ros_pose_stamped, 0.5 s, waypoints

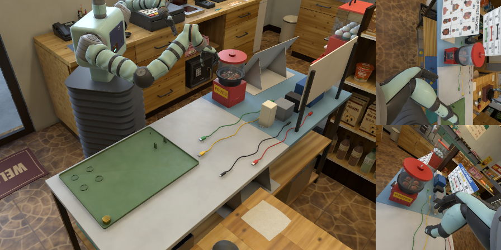R 561 -78 353, -3 8 -100, 89 45 1, 42, tips 12 12 104, 20 66 106, 6 67 105. L 299 300 374, 36 -93 -8, -39 -23 89, 81, tips 13 10 103, 18 -89 104, 3 -90 105. Base. Camera 704 -1465 1063, -13 78 -62, 98 18 1
right_pose: {position: {x: 0.5613, y: -0.0785, z: 0.3533}, orientation: {x: -0.521, y: -0.852, z: -0.026, w: 0.031}}
right_gripper: {position: 0.0418}
right_thumb: {thumb_x: 0.0124, thumb_y: 0.0121, thumb_z: 0.1045}
right_index: {index_x: 0.0205, index_y: 0.0660, index_z: 0.1056}
right_middle: {middle_x: 0.0056, middle_y: 0.0669, middle_z: 0.1050}
left_pose: {position: {x: 0.2993, y: 0.2997, z: 0.3740}, orientation: {x: 0.735, y: -0.033, z: 0.272, w: 0.620}}
left_gripper: {position: 0.0806}
left_thumb: {thumb_x: 0.0127, thumb_y: 0.0103, thumb_z: 0.1033}
left_index: {index_x: 0.0178, index_y: -0.0890, index_z: 0.1043}
left_middle: {middle_x: 0.0034, middle_y: -0.0895, middle_z: 0.1053}
base: {forward: 0.0000, left: 0.0000, turn_left: 0.000}

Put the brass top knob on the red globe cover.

right_pose: {position: {x: 0.5596, y: -0.0806, z: 0.3540}, orientation: {x: -0.521, y: -0.852, z: -0.027, w: 0.031}}
right_gripper: {position: 0.0422}
right_thumb: {thumb_x: 0.0125, thumb_y: 0.0119, thumb_z: 0.1045}
right_index: {index_x: 0.0205, index_y: 0.0662, index_z: 0.1056}
right_middle: {middle_x: 0.0057, middle_y: 0.0671, middle_z: 0.1050}
left_pose: {position: {x: 0.2975, y: 0.2975, z: 0.3751}, orientation: {x: 0.735, y: -0.033, z: 0.272, w: 0.620}}
left_middle: {middle_x: 0.0034, middle_y: -0.0894, middle_z: 0.1053}
base: {forward: -0.0682, left: -0.0805, turn_left: -0.094}
